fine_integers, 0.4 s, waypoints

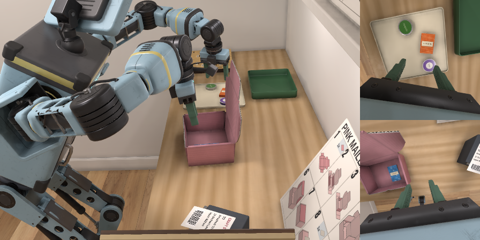R 504 -167 224, 17 1 -99, 8 -100 1, 44. L 573 384 114, 5 17 -98, 92 -39 -2, 71. Base. Camera 576 -1161 764, -10 87 -48, 99 7 -8
50394,-16679,22441,31272,1258,2719,4447,57310,38408,11437,-25166,-16693,-2088,7130,0,0,0

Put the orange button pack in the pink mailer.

50391,-16687,22397,31274,1260,2705,4447,60922,43847,8189,-23772,-18273,-2417,7630,0,-9,-3
